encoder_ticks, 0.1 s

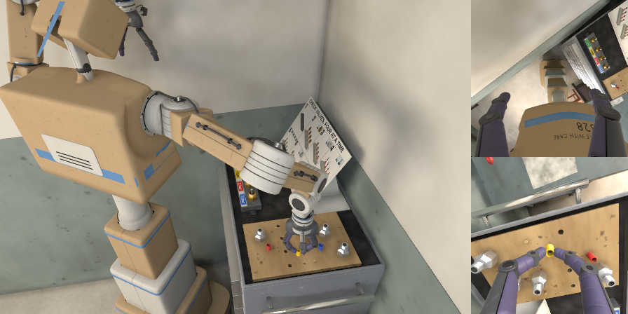R joints 79 115 -121 102 -49 -3 -31, 56 -615 73, 0 0 -100, -26 97 0, 10, tips 0 -13 146, 0 14 146. L joints 167 -5 -128 87 -42 79 -79, 296 59 534, 0 0 -100, 0 -100 0, 126, tips 0 75 146, 0 -74 147. Torso joints 754. Base. Camera -552 -729 941, 69 36 -63, 42 -91 -6
2951,3361,668,3208,1493,2009,1696,10,0,-13,146,0,14,146,3946,1995,593,3033,1571,2945,1144,126,0,75,146,0,-74,147,754,0,0,2048

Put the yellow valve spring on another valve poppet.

2935,3365,744,3282,1428,1983,1762,0,0,-5,143,0,1,141,3946,1996,593,3034,1571,2944,1143,126,0,75,146,0,-74,147,754,0,0,2048
